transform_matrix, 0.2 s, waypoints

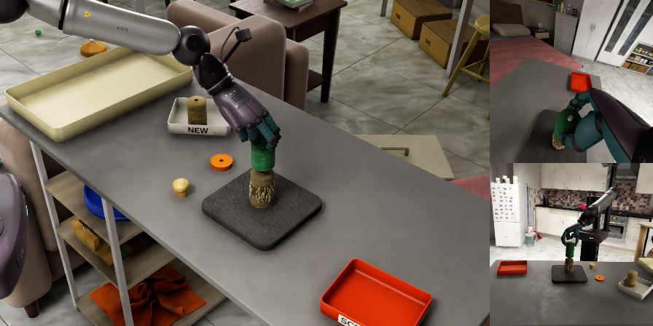R 644 120 207, 35 15 -92, 40 -92 0, 44, tips 15 16 124, 24 74 125, 7 75 125, -10 40 59, -21 40 53. Base. Camera 371 -842 889, 19 78 -60, 97 -24 0
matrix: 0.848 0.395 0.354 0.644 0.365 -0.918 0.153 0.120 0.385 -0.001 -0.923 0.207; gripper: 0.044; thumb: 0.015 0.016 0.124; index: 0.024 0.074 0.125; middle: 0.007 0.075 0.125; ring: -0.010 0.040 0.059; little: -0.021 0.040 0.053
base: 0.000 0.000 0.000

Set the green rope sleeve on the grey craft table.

matrix: 0.848 0.396 0.354 0.644 0.365 -0.918 0.153 0.120 0.385 -0.001 -0.923 0.250; gripper: 0.029; thumb: 0.017 0.044 0.117; index: 0.022 0.060 0.122; middle: 0.006 0.060 0.121; ring: -0.010 0.041 0.057; little: -0.021 0.040 0.052
